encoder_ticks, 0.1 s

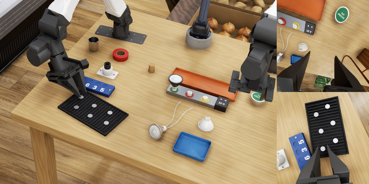R joints -17 29 97 53 65 92, 466 -305 36, 15 40 -90, 95 -32 2, 25. L joints 13 21 78 77 90 12, 389 216 125, 7 -2 -100, 1 100 -2, 75. Camera 1507 140 1054, -72 -18 -67, -28 96 6
1858,2372,3147,2648,2786,3097,25,2194,2284,2940,2921,3072,2189,75

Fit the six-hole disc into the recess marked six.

1855,2383,3152,2648,2786,3097,25,2194,2284,2940,2921,3072,2189,75
